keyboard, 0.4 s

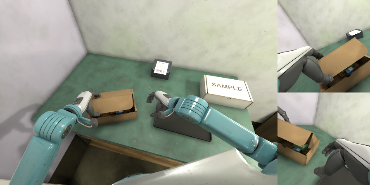R 56 501 304, -43 90 2, -15 -9 99, 55, tips 15 12 125, 21 81 125, 4 82 125. L -180 469 293, 22 93 29, 15 27 -95, 71, tips 15 -13 125, 21 -98 126, 4 -100 125. Base. Head -15 52. Camera 614, 0 79 62, 100 0 0

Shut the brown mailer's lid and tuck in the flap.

L> a1 f5 w4 i4 j1 x7 thumb 0 -4 0 index 0 1 -1 middle 0 1 0
